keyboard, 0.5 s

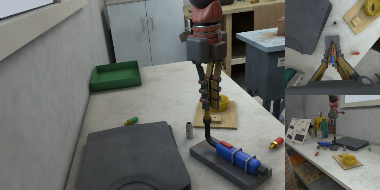R 136 317 633, 0 100 0, 84 0 55, 7. Camera 1264, -5 40 92, 99 12 0

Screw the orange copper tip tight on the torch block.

> a7 w1 e63 x7
